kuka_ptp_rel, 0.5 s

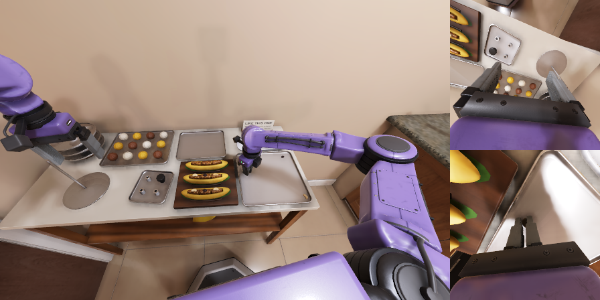R joints 93 51 75 107 -64 -93 -131, 482 -201 18, 0 0 -100, 57 -82 0, 11. L joints 168 16 0 98 7 -84 27, 480 320 265, 0 0 -100, 0 100 0, 94. Torso joints 677. Base. Camera 127 -17 591, 65 -15 -74, -22 -98 0

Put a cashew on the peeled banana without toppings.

R: PTP_REL {A1 5.92, A2 -1.77, A3 -0.27, A4 -0.09, A5 6.67, A6 -3.83, A7 9.70}
R: GRIP(9.8)
L: PTP_REL {A1 0.01, A2 0.05, A3 -0.04, A4 0.02, A5 -0.03, A6 0.02, A7 -0.04}
